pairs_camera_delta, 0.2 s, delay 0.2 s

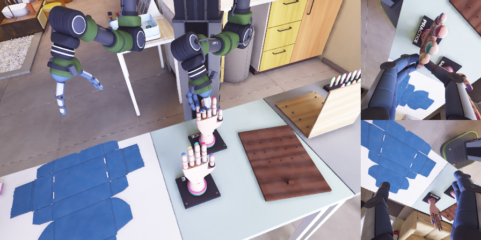R -334 -77 742, 9 70 71, 56 -63 54, 126, tips 0 -75 146, 12 74 147, -12 74 147. L 68 -47 829, 3 63 78, 63 59 -50, 9, tips 0 14 145, 12 -11 146, -12 -13 146. Base. Camera 792, -10 -70 -71

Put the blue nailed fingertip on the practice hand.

R: position x=+0 y=+0 z=+0 | L: position x=-6 y=-22 z=-18 rotation rx=-0.9 ry=+0.4 rz=-0.3 grip=+2 thumb thumb_x=+0 thumb_y=+0 thumb_z=+0 index index_x=+0 index_y=-1 index_z=+0 middle middle_x=+0 middle_y=+0 middle_z=+0 | base forward=+0 left=+0 turn_left=+0.0
